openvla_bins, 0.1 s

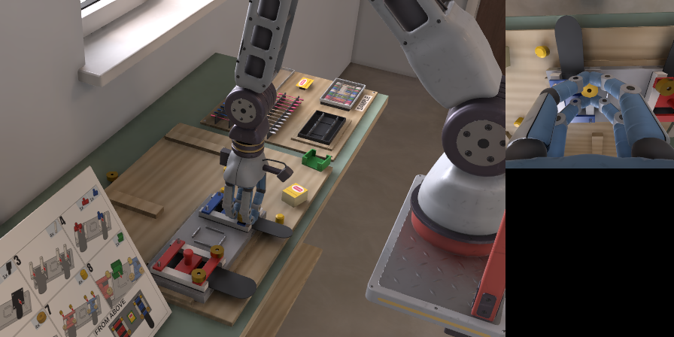R -18 89 1349, -6 82 56, -40 50 -77, 0, tips 19 -4 147, 18 5 145, -18 4 146, -18 -3 146. Camera 899, 6 -83 -56

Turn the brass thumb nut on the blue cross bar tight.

128 128 128 125 163 151 0 129 130 127 128 126 126 128 126 126 128 130 126
